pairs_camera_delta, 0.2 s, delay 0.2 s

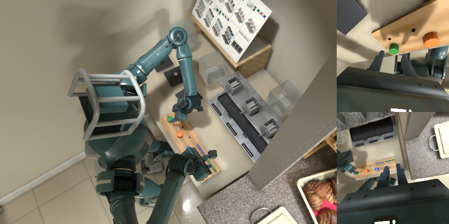R 143 194 1036, 50 15 85, 51 75 -42, 20. L 29 19 1450, -40 31 86, -16 90 -40, 47. Base. Camera 1392, -11 -42 -90

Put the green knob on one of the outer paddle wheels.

R: position x=+0 y=+0 z=+0 | L: position x=-6 y=+7 z=+14 rotation rx=-0.4 ry=-0.3 rz=+0.2 | base forward=+0 left=+0 turn_left=+0.0
